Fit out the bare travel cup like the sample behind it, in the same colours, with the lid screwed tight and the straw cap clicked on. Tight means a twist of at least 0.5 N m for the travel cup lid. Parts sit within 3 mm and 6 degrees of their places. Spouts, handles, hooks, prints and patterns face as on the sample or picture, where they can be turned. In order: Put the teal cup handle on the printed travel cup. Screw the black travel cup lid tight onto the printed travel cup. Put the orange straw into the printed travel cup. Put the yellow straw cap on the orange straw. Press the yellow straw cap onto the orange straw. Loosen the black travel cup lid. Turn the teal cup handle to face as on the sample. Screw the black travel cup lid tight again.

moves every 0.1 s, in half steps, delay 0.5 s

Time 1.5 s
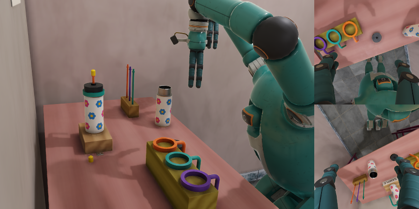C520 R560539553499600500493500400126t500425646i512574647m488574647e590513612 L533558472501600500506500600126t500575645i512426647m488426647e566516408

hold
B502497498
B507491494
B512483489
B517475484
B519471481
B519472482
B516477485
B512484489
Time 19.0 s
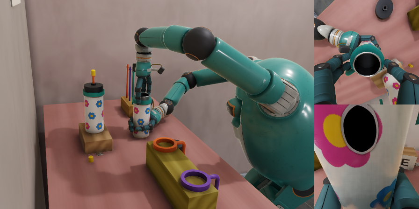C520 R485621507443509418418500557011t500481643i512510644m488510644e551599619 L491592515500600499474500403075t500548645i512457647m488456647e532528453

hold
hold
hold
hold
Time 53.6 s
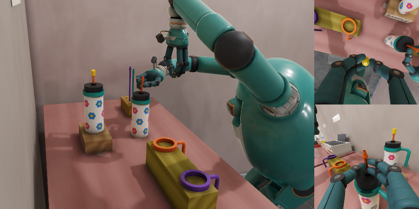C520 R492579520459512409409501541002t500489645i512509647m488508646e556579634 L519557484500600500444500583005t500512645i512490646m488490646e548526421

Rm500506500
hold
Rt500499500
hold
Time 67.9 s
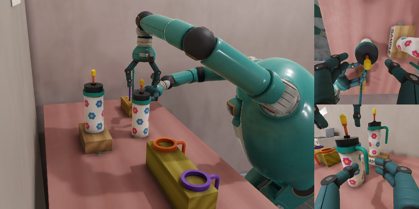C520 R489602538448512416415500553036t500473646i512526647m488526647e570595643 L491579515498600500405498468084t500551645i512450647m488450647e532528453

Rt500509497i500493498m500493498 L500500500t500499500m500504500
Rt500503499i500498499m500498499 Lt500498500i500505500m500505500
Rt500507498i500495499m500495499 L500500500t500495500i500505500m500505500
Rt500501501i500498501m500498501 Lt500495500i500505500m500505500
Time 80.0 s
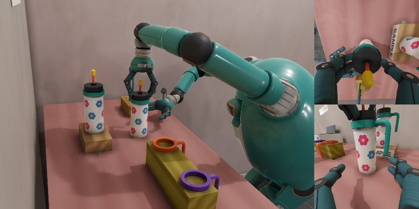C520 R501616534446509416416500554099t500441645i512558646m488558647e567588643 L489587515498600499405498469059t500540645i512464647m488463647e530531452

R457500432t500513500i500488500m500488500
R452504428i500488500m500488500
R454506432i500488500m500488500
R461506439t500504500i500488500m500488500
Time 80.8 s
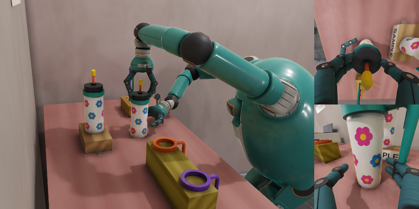C520 R493619520445509417416500555085t500449646i512551646m488551647e555590630 L489587515498600499405498468059t500540645i512464647m488463647e530531452

Rt500512500i500488500m500488500
R500500500t500505500i500501500m500495500
Rt500505500m500495500
Rt500505500m500499500
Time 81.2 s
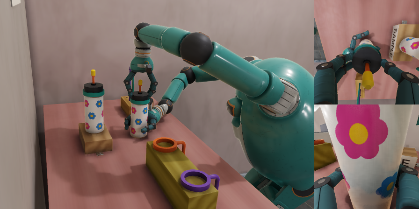C520 R486620508445509417416500555065t500455646i512537647m488537647e549592619 L489587515498600499405498468059t500540645i512464647m488463647e530531452

hold
Rt500505500
Rt500505500
Rt500505500
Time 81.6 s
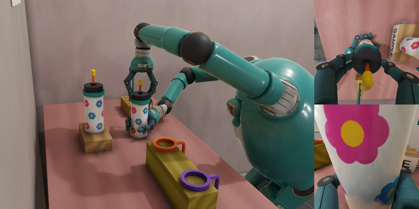C520 R485620507445509417416500555039t500467646i512524647m488523647e549592619 L489587515498600499405498468059t500540645i512464647m488463647e530531452

Rt500505500
Rt500505500
Rt500505500
Rt500503500
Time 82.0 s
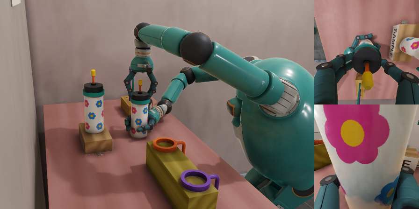C520 R485620507445509417416500555037t500472646i512530647m488523647e549592619 L489587515498600499405498468059t500540645i512464647m488463647e530531452

Rt500506498i500495499m500494498
Rt500511496i500490498m500489497
Rt500516493i500486497m500485496
hold
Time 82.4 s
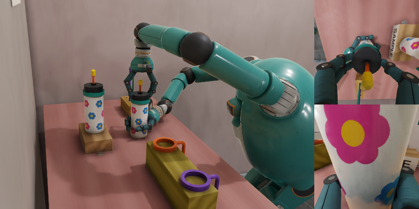C520 R485620507445509417416500555030t500479646i512530647m488523647e549592619 L489587515498600499405498468059t500540645i512464647m488463647e530531452

Rt500515494m500487496
Rt500514495i500497500m500488497
hold
hold
Rt500522490i500490497m500483495
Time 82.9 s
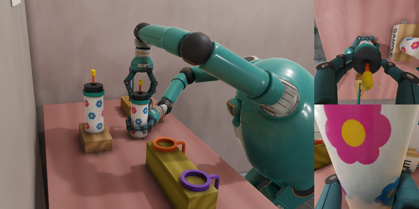C520 R485620507445509417416500555019t500484644i512520645m488518645e549592618 L489587515498600499405498468059t500540645i512464647m488463647e530531452

Rt500528485i500485494m500478492 L500500500501498502500
Rt500528484i500485494 L500500500501486502500
Rt500527485i500489497m500479492 L500498500500474500500
Rt500526487i500492499 L498500501500466500500
L498500501500462500500
Rt500525488i500491498m500483495 L499500498500458500500
L499500498498456501500
Rt500525487m500486496 L497500499499462503500
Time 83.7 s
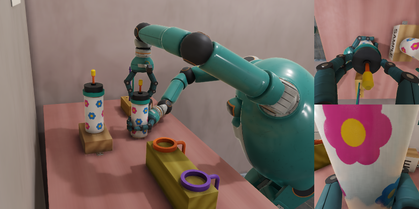C520 R485620507445509417416500555012t500486643i512515642m488515644e549592618 L489587515498600500406498466059t500539645i512464647m488463647e530531452

L498500501499474503500
L499500498500480500500
L499500498500480500500
L499500498498480501500
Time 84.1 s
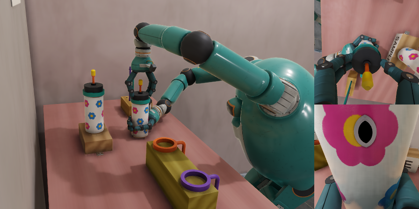C520 R485620507447509416415500553009t500487642i512514642m488512642e549594619 L490587515499600500416499446058t500539645i512464647m488463647e531530453

L500500500498478501500
L500500500498462501500
L500500500500448500500
L500500500500448500500
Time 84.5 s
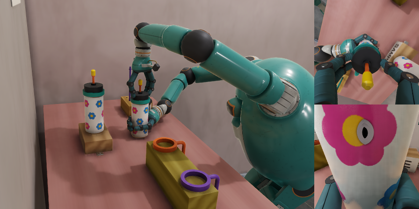C520 R485620507446509417416500555009t500487642i512513642m488512642e549593618 L489587515499600499432499426059t500539645i512464647m488463647e531529453

L498500501498460501500e507488508
L498500501498478501500
hold
L499500498
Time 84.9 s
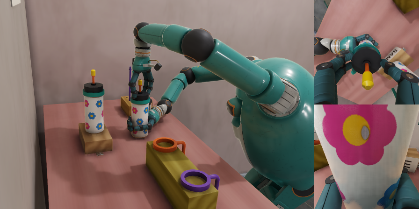C520 R485620507446509417416500555009t500486642i512513642m488512642e549592618 L489587515499600499449498414059t500539645i512464647m488463647e531529454

hold
Lt500472493i500521496m500522495
Lt500490499i500507499m500508499
Lt500501500i500499500m500499500
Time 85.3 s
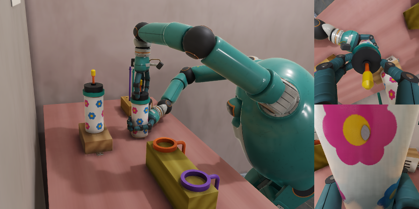C520 R485620507445509417416500555009t500486642i512513642m488512642e549592618 L489587515499600498476498403059t500539645i512464647m488463647e532527455

Lt500502500i500498500m500498500
Lt500503500i500498500m500497500
Lt500504500i500497500m500497500
Lt500506500i500493500m500494500
Lt500504500i500493500m500496500
Lt500502500i500495500
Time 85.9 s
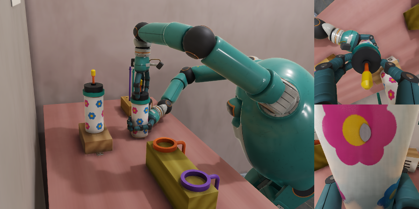C520 R485620507445510417416500555009t500486642i512513642m488512642e549592618 L489587515499600498476498403062t500540645i512462647m488461647e532527455

Li500499500
L500500500500502500500t500504500i500496500m500495500
L501500502500514500500t500508500i500493500m500492500
L503500501500528500500
L503500501500534500500
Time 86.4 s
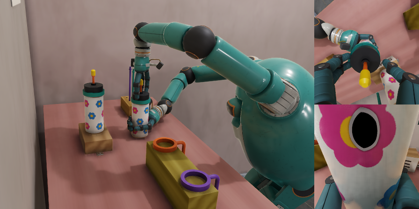C520 R485620507445509417416500555009t500486642i512513642m488512642e549592619 L489587515499600498476498403074t500546645i512455647m488455647e532527455

L503500501500536500500
L501502502500534500500
L501502502500532500500
L500506500500520500500
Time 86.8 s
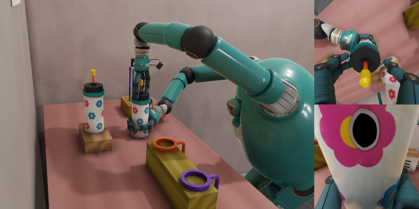C520 R485620507445509417417500555009t500486642i512513642m488512642e549592619 L489587515499600498475498403078t500548646i512452647m488453647e532527455

L500512500
L500518500
L500518500500500500500
L500514500
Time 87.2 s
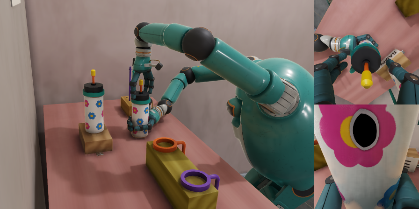C520 R485620507445509417417500555009t500486642i512513642m488512642e549592619 L490587515498600498448498414090t500554646i512447647m488447647e532528454

L500510500
hold
Rt500526486i500493498m500486496 L500502500
Lt500493500i500504500m500503500
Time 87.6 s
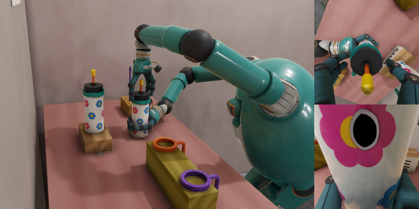C520 R485620507445509417417500555009t500486642i512513642m488512642e549592619 L490589515498600498441498419090t500554646i512447647m488447647e531529453

Lt500492500i500505500m500504500
hold
Lt500498500i500505500m500504500
Li500505500m500504500
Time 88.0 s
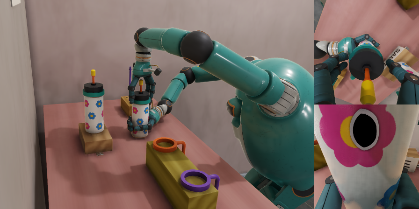C520 R485620507445509417417500555009t500486642i512513642m488512642e549592619 L490592515498600498441498419090t500554646i512447647m488447647e530530453

Li500505500m500504500
Lt500499500i500505500m500504500
Lt500498500i500505500m500504500
Lt500497500i500505500m500504500
Lt500501500i500499500m500505500
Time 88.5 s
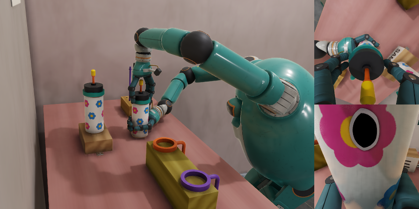C520 R485620507445509417417500555009t500487642i512513641m488512643e549592619 L490592515498600498441498419078t500547646i512452647m488451647e530530453

Ri500494499m500485496 Lt500498500i500502500m500502500
Lt500493500i500505500m500504500
Lt500488499i500509499m500507499
Lt500488499m500508499
Lt500488499i500510499m500509499
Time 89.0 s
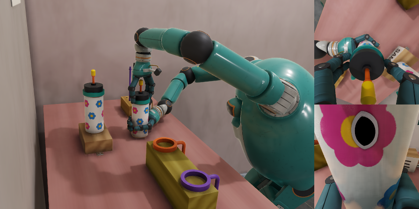C520 R485620507445509417417500555009t500487642i512513642m488512643e549592619 L490592515498600498441498419074t500548646i512457647m488457647e530530453

Lt500488499m500510499
hold
hold
L500500500500492500500
L500500500500484500500
L500498500500482500500
L500500500500482500500
L500500500500488500500
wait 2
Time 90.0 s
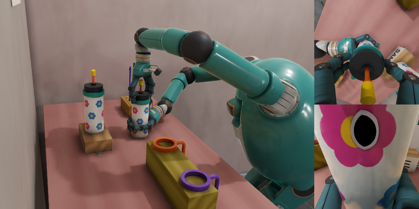C520 R485620507445509417417500555009t500487642i512513642m488513643e549592619 L490592515498600498443498418071t500545645i512458647m488457647e530530453

Lt500491500i500508500m500507500
Lt500497500i500503500m500502500
Lt500501500i500499500m500499500
Lt500502500i500498500m500498500
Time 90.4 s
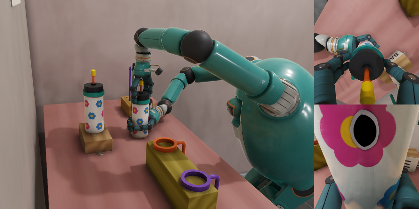C520 R485620507445509417417500555009t500487642i512513642m488513643e549592619 L490592515498600498453497412071t500545645i512458647m488457647e531530453

Lt500503500i500497500m500497500
Lt500504500i500496500m500496500
Lt500504500i500494500m500495500
Lt500502500
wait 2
L500498500
L500492500
L500484500
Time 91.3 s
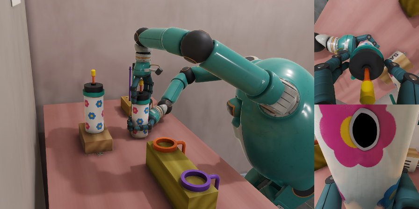C520 R485620507445509417417500555009t500487642i512513642m488513643e549592619 L490592515499600498453498412081t500550646i512453647m488452647e531530453

L500480500
L500480500
L501488502
hold
hold
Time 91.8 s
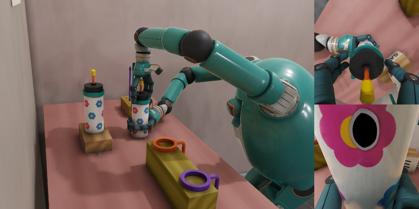C520 R485620507445509417417500555009t500487642i512513642m488513643e549592619 L490591515499600498453498412084t500551646i512451647m488450647e531530454

hold
Lt500493500i500505500m500505500
hold
hold
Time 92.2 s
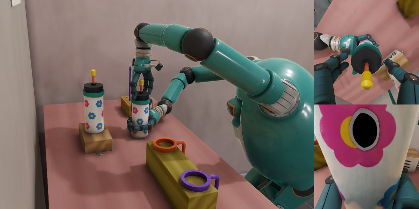C520 R485620507445509417417500555009t500487642i512513642m488513643e549592619 L490587515498600498453498412084t500551646i512451647m488450647e531528454

Lt500498500i500505500m500505500
Ri500494499m500484494 Li500505500m500505500
Lt500505500i500505500m500505500
Li500505500m500505500
Lt500504500i500505500m500505500
Rm500486496 Li500505500m500505500
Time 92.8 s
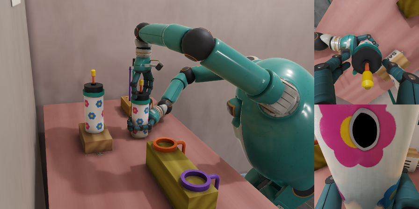C520 R485620507445509417417500555009t500487642i512513642m488513643e549592619 L490587515498600498453498412073t500545646i512455647m488455647e531528454

Li500505500m500505500
Lt500499500i500501500m500501500
Lt500490500i500506499m500506499
R501500502500500500500 Lt500477497i500515497m500515497
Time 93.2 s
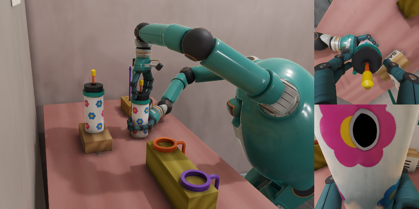C520 R485620507445509417417500555009t500487642i512513642m488512642e549592619 L490587515499600498453498412071t500548646i512461647m488460647e531528454

Lt500466493i500524494m500524494
Lt500467491i500526493m500526493
Lt500464490i500530492m500530492
R500500500 L499500498500508500500
